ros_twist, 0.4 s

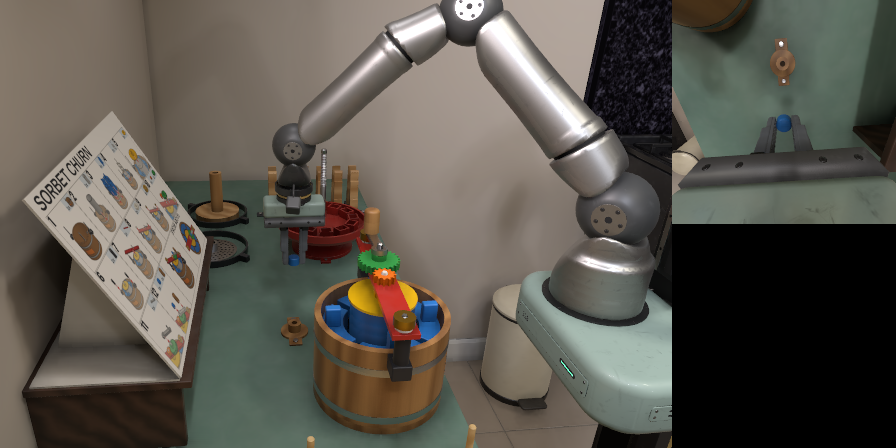R 522 -234 119, 0 0 -100, 100 0 0, 21. Base. Camera 595 734 632, -14 -90 -41, -99 14 3

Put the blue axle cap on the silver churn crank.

twist: {linear: {x: -0.044, y: 0.074, z: 0.216}, angular: {x: 0.00, y: 0.00, z: 0.00}}
gripper: {position: 0.000}
cmd_vel: {linear: {x: 0.000, y: 0.000}, angular: {z: 0.000}}
